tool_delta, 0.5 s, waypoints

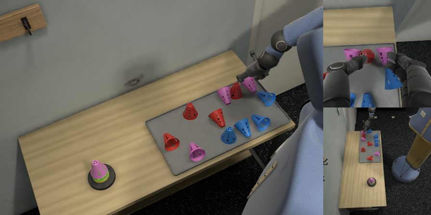R 306 1440 1223, -18 90 41, 94 4 33, 52, tips 0 -38 177, 15 36 178, -15 37 178. Base. Camera 1570, -6 80 59, 100 8 0

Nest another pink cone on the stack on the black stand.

R504537511500503496501t500500500i500500500m500500500 B500500500
